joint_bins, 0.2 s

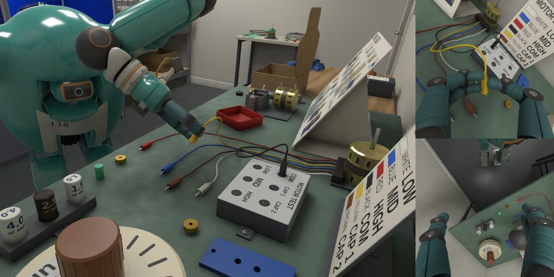R joints 160 63 -71 96 136 -115 -8, 355 -110 332, 0 0 -100, 0 100 0, 126, tips 0 -75 146, 12 74 147, -12 74 147. L joints 144 42 -106 94 -106 100 66, 618 148 104, 50 61 -62, 86 -32 39, 4, tips 0 11 128, 12 -9 129, -12 -11 130. Torso joints 345. Base. Camera 1033 -115 338, -75 50 -44, 53 84 5

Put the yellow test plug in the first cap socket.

128 128 128 128 128 128 128 255 128 128 128 128 128 128 128 128 128 128 122 115 124 109 128 112 0 128 128 128 128 128 128 128 128 128 128 128 128 128
